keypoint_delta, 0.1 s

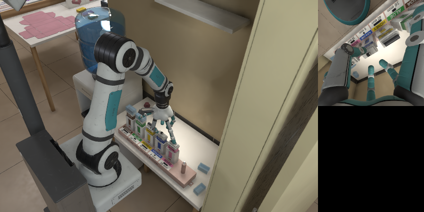R 39 978 908, 1 100 0, 69 0 73, 46, tips 0 -31 147, 113 -37 129, 18 26 147, -18 25 146, -113 -37 129. Base. Camera 1185, 2 68 74, 100 -3 0

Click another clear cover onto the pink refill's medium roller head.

R500500500497501496503501503t500496502i498501502m503504502r497504501l502501502
